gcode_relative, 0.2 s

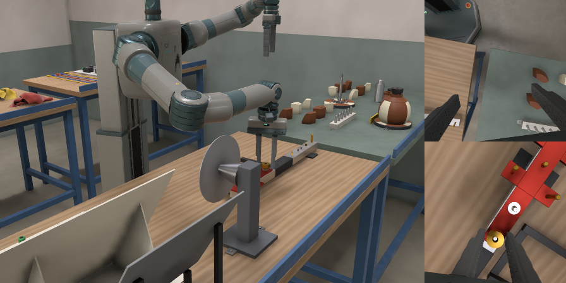R 563 -211 63, 0 0 -100, -99 -10 0, 37. L 447 377 370, 0 0 -100, 0 100 0, 128. Base. Camera 830 -1605 648, -30 89 -33, 95 31 -1

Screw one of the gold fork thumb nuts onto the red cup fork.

T1 G91 G1 X0.3 Y0.1 Z0.6 A0.0 B0.0 C22.0 S37.1
